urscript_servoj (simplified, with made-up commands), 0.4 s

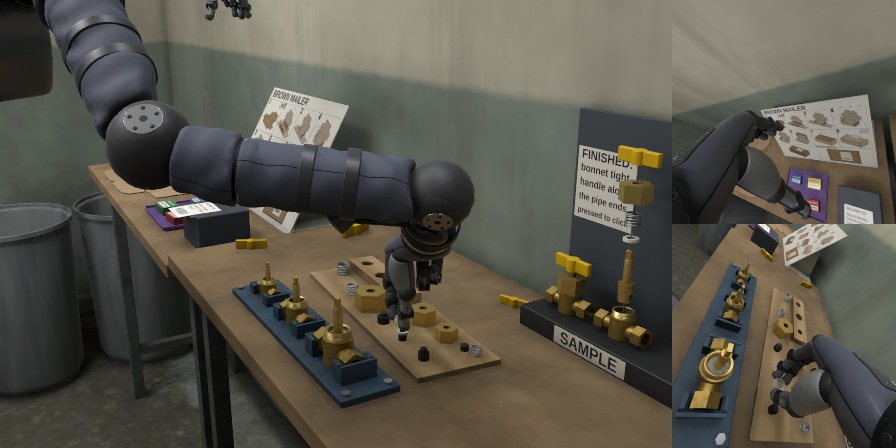R joints -35 42 61 60 90 -91 -102, 146 -662 65, 5 4 -100, 82 56 7, 10, tips 15 32 125, 24 58 126, 7 57 126, -10 41 60, -21 40 55. L joints 93 0 -73 79 54 -98 71, 580 -94 427, 0 0 -100, -100 0 0, 96, tips 15 12 123, 21 -106 124, 4 -106 125, -13 -107 122, -28 -104 102. Torso joints 853. Base. Camera -624 -1000 448, 83 47 -30, 48 -88 -3
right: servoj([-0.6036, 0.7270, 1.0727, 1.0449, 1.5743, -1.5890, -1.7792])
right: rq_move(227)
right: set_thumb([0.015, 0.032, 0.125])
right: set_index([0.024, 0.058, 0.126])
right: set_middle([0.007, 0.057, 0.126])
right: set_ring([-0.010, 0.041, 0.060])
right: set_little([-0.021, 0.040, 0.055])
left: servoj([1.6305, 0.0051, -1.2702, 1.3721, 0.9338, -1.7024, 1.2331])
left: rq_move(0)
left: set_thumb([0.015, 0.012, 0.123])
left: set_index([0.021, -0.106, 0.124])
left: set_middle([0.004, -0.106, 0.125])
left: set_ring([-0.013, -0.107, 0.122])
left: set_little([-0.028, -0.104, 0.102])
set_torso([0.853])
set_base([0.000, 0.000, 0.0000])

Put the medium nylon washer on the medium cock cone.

right: servoj([-0.7030, 0.5013, 1.1072, 1.4778, 1.6147, -1.5753, -1.5693])
right: rq_move(255)
right: set_thumb([0.015, 0.042, 0.122])
right: set_index([0.023, 0.055, 0.125])
right: set_middle([0.006, 0.053, 0.124])
right: set_ring([-0.010, 0.042, 0.058])
right: set_little([-0.021, 0.041, 0.052])
left: servoj([1.6303, 0.0056, -1.2703, 1.3736, 0.9333, -1.7024, 1.2341])
